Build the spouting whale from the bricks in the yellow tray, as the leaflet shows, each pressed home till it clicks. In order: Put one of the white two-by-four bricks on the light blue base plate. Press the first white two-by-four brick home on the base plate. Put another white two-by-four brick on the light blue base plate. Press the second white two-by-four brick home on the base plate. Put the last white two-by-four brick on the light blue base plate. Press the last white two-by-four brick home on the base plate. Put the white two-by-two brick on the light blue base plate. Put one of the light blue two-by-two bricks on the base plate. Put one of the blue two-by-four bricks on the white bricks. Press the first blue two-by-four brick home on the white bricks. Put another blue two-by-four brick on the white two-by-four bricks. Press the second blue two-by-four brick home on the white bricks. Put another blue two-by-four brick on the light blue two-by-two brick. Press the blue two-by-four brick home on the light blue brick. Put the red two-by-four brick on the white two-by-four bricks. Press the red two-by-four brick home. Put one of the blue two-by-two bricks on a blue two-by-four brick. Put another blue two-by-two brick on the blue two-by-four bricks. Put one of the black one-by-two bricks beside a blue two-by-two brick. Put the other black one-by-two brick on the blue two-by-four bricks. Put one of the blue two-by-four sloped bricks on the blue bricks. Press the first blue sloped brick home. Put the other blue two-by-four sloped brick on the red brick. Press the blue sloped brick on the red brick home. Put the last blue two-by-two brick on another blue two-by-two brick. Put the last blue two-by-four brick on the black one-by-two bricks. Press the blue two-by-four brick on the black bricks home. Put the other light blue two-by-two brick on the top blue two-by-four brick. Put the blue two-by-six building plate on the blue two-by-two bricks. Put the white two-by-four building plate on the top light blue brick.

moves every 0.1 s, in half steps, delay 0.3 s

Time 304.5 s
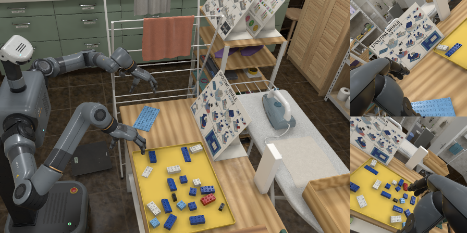C543 R471750472500600500599500511096t517487622i529606624m506607625r482607621e395755415 L478772586500600500401500489096t517513622i529394623m506393625r482393621e400766644

hold
L488498505500504500500
L469494514500510500500
L445490526500518500500
L421488537500526500500
L409484544500530500500
L404484544500532500500
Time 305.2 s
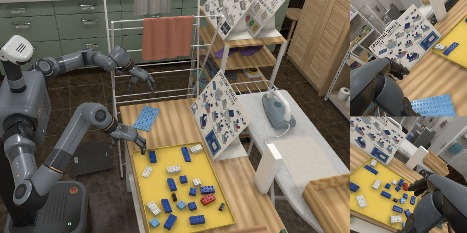C543 R471750471500600500599500511096t517487622i529606624m506607625r482607621e395755415 L472771589500600500400500497096t517513622i529394623m506393625r482393621e394767648

L404484544499532502500
L405484542501532503500
L407484543501532503500e428544509
L408486546501532503500e438554498
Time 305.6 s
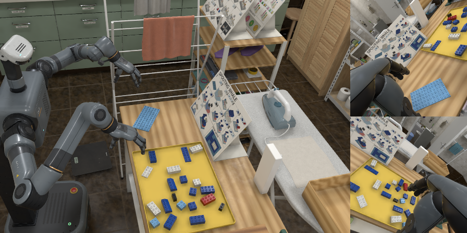C543 R471750472500600500599500511096t517487622i529606624m506607625r482607621e395755415 L449767600501600500403501523096t517513622i529394623m506393625r482393621e373768658

L408488550501530503500e428538500
L409488553501528503500e419518502
L412490557501526503500e418512499
L415490563501524503500e418508495
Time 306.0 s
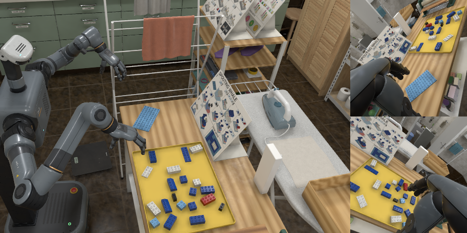C543 R471750472500600500599500511096t517487622i529606624m506607625r482607621e395755415 L429764610501600500411501545096t517513622i529394623m506393625r482393621e357778659

L421494570501520503500e419504491
L425496575501516503500e419498489
L429498576498514504500e422492486
L430498579499514502500e423484484
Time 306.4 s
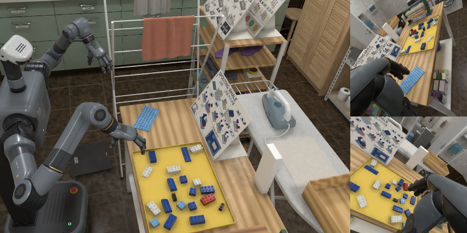C543 R471750472500600500599500511096t517487622i529606624m506607625r482607621e395755415 L411763624501600500420501559096t517513622i529394623m506393625r482393621e338781658

L441500569501510503500e436482486
L456500552501508503500e452480489
L473500531e468482493
Le486490497
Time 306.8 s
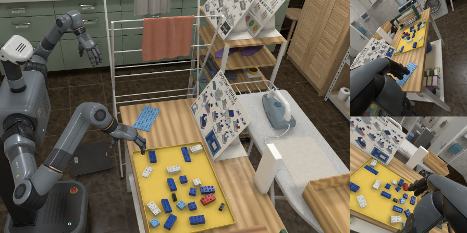C543 R470750472500600500599500511096t517487622i529606624m506607625r482607621e395755415 L398762638501600500425501566096t517513622i529394623m506393625r482393621e322779654

hold
hold
hold
B504500505
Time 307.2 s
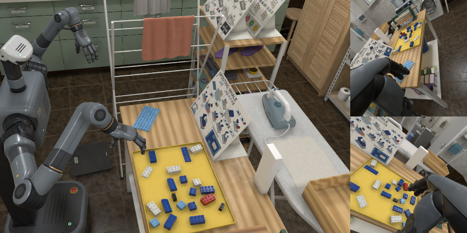C543 R471750472500600500599500511096t517487622i529606624m506607625r482607621e395755415 L395762642500600500426500567096t517513622i529394623m506393625r482393621e318777653

B514500518
L502500501 B527501536
R511504505 B539502551
L508504506 B547503560
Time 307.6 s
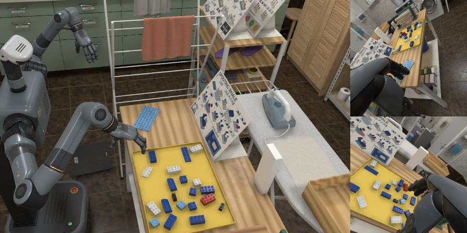C543 R473749474501600500599499513096t517487622i529606624m506607625r482607621e400755416 L394762644500600500425500566096t517513622i529394623m506393625r482393621e318777653

B551503564
R498500504 B550503563
B546503557
B538502546
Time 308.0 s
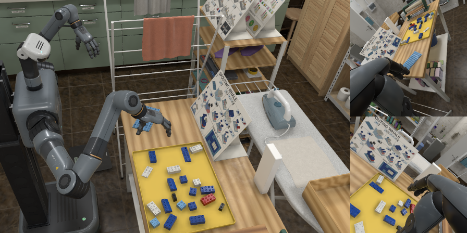C543 R506750509500600500595500533096t517487622i529606623m506607625r482607621e439754433 L394762658500600500413500549096t517513622i529394623m506393625r482393621e316777652

R497498496 B526501531
B513500514
R492496489 L496496494
hold
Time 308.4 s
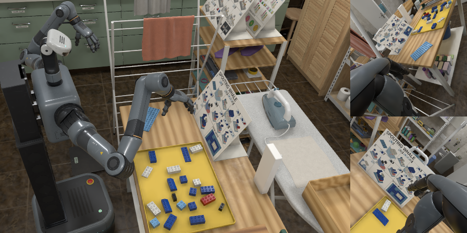C543 R522750533500600499590500544096t517487622i529606623m506607625r482607621e469754453 L392763667500600500408500538096t517513622i529394623m506393625r482393621e315777651

R496498498
R503500504 L501502503
hold
hold
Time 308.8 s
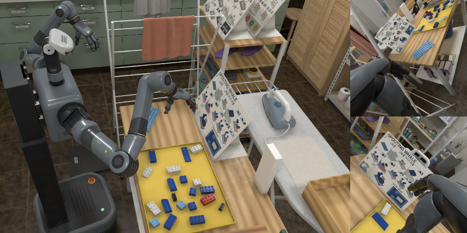C543 R521750532501600500590499544096t517487622i529606623m506607625r482607621e470755453 L392762667500600500407500538096t517513622i529394623m506393625r482393621e316777651

hold
hold
hold
hold
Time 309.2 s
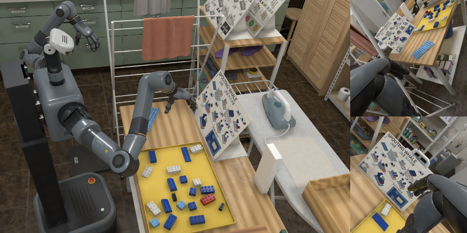C543 R521750532500600500590500544096t517487622i529606623m506607625r482607621e470755453 L392762667500600500407500538096t517513622i529394623m506393625r482393621e316777651

R500494500 L500494500
R500482500e500484500 L500482500e500484500
R500470500e498468499 L500470500e499468497
R500458500e498456499 L500458500e498458499
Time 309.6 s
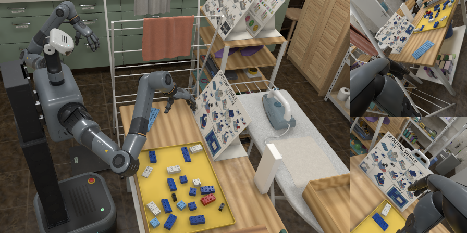C543 R522749533500600500590500544096t517487622i529606623m506607625r482607621e470754454 L392762667500600500407500538096t517513622i529394623m506393625r482393621e316777651

R498448499e503454504 L498448499e502454505
R498452499e503458504 L498452499e503456504
R500458500e500458500 L500458500e500458500
R500460500e500458500 L502460501e500460500
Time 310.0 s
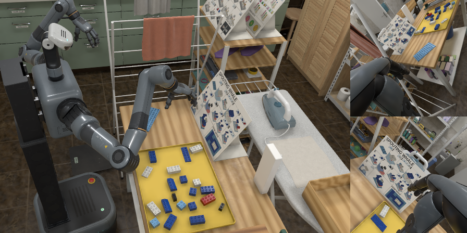C543 R521738533501600500590500544096t517487622i529606623m506607625r482607621e470745454 L391751667500600500407500538096t517513622i529394623m506393625r482393621e316768652

R500458500e500460500 L500458500e500460500
R500458500e500458500 L500458500e500458500
R500460500e500460500 L500460500e498460499
R500462500e500462500 L500462500e500462500
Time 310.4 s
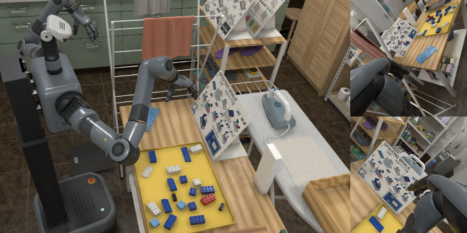C543 R522730533500600500590500544096t517487622i529606623m506607625r482607621e471736454 L391743667500600500407500538096t517513622i529394623m506393625r482393621e316759652

R500464500e500462500 L500462500e500462500
R500470500e497466496 L500470500e498466495
R500482500e497476496 L500484500e496478494
hold
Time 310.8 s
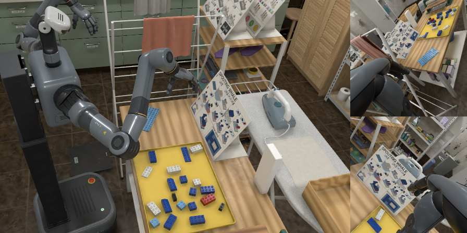C543 R522721533500600500590500544096t517487622i529606623m506607625r482607621e471728454 L392734667500600500407500538096t517513622i529394623m506393625r482393621e316750652

hold
L500498500
hold
hold
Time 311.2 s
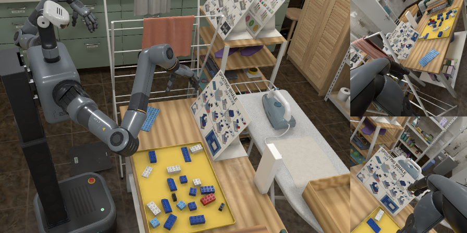C543 R522720533500600500590500544096t517487622i529606623m506607625r482607621e470725453 L392733667500600500407500538096t517513622i529394623m506393625r482393621e316747651

Rm500499500
Rm500485500r501492501
Rm500453486r503463497
Ri500499500m500446466r505438472
Rm500460455r504448451
Rm500483466r501475456
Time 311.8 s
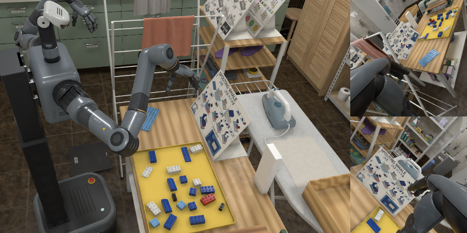C543 R522720533500600500590500544091t517487622i529606623m506584623r483592622e470725453 L391732667500600500407500538096t517513622i529394623m506393625r482393621e316747651

Rr500495477
Rr500498492
Rr500500495
R504510502500496500500
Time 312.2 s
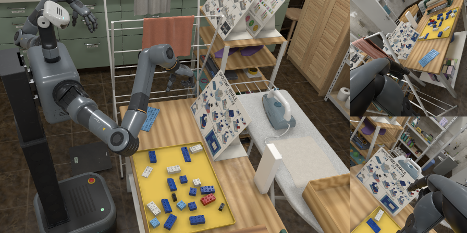C543 R522720533500600500590500544071t517487622i529605624m506545578r487540574e470725453 L391732667500600500407500538096t517513622i529394623m506393625r482393621e316747651

R508530502500488500500
R515554505500478500500
R525578508500466500500
R531594509500460500500
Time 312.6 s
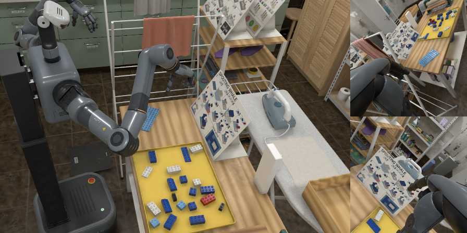C543 R522723533500600500588500548071t517487622i529605624m506544575r487540567e470727453 L391732667500600500407500538096t517513622i529394623m506393625r482393621e316747651

R530598511500460500500
R530598511500460500500t500505502i499490502
R530598511500460500500t500511502i498484502
R529598510500460500500i499485501
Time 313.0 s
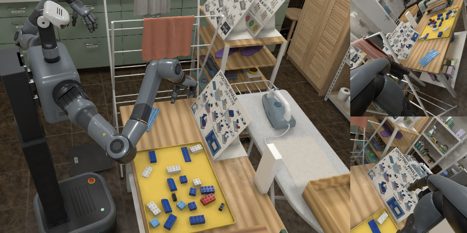C543 R529742535500600499571500571071t517487622i529605624m506544575r487540567e468738453 L392732667500600500407500538096t517513622i529394623m506393625r482393621e316747651

R529598510503458499500t500510500i499490499
R530598511503458499500t500510500i499490500
R530598511500460500500t500510500i499488500
R530596511498460499500t500511500i500495500
